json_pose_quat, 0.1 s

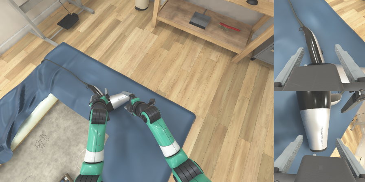R 471 19 159, 56 42 -72, 79 0 61, 80. L 535 159 165, 69 14 -71, 32 -94 13, 75. Base. Head -10 69. Camera 255 -10 840, 36 -6 -93, -17 -98 0
{"right": {"position": [0.471, 0.019, 0.159], "rotation": [0.080, 0.606, 0.702, 0.366], "gripper": 0.080}, "left": {"position": [0.535, 0.159, 0.165], "rotation": [0.001, -0.906, -0.177, -0.384], "gripper": 0.075}, "base": [0.000, 0.000, 0.000], "head": [-0.175, 1.200]}

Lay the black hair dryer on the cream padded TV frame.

{"right": {"position": [0.463, 0.009, 0.206], "rotation": [0.112, 0.593, 0.675, 0.424]}, "left": {"position": [0.518, 0.154, 0.209], "rotation": [-0.025, -0.879, -0.161, -0.448]}}
